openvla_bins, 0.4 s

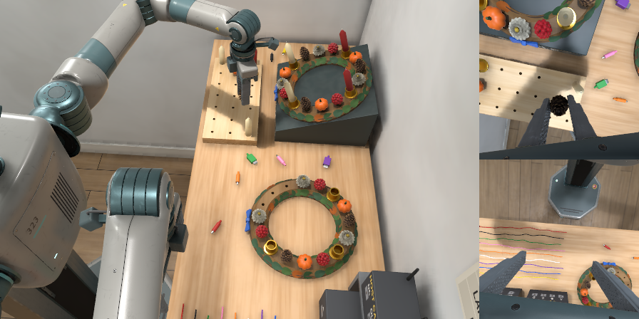R -125 195 735, 0 57 82, 14 -81 57, 128. L 12 -197 1278, 1 57 82, 28 79 -55, 33. Base. Camera 1091, -1 -57 -82

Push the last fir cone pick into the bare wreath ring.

128 128 128 128 128 128 255 164 181 84 128 118 113 54 128 128 128
